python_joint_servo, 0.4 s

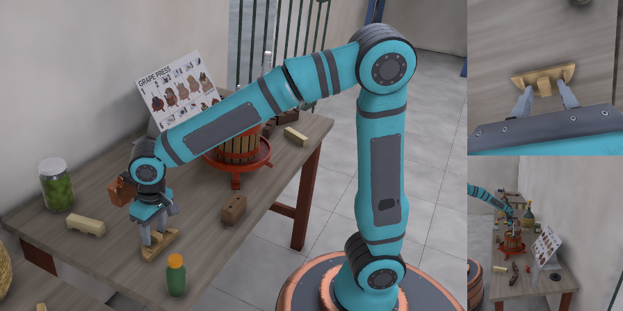R joints -51 7 116 0 57 34, 442 466 37, 0 0 -100, -28 96 0, 48. Camera -298 899 837, 61 -58 -55, -67 -74 4
arm.servo_j([-0.886, 0.114, 2.029, -0.002, 0.993, 0.600])
arm.gripper.move(0.048)

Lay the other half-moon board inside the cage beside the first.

arm.servo_j([-0.887, 0.116, 2.028, -0.001, 0.994, 0.601])
arm.gripper.move(0.000)
